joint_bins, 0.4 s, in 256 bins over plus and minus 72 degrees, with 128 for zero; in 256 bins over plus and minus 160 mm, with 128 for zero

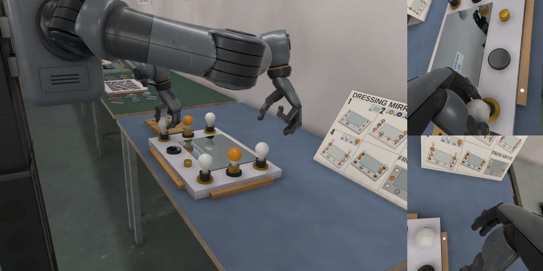R joints 61 56 -61 101 66 -94 95, 586 -188 216, -35 21 -91, 67 -63 -40, 68, tips 16 5 124, 27 89 125, 6 89 124, -13 40 66. L joints 43 88 -77 135 54 -52 25, 396 253 106, -24 32 -92, -68 62 40, 36, tips 17 -19 123, 26 -71 125, 6 -71 125, -13 -40 63. Torso joints 739. Base. Camera 19 -869 507, 41 84 -36, 90 -44 1

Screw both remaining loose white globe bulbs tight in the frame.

128 128 128 128 128 128 128 179 128 128 128 128 128 128 128 128 128 128 128 128 140 128 121 127 157 132 38 56 128 127 128 128 128 128 128 128 128 128 128 126 129 128 128 128
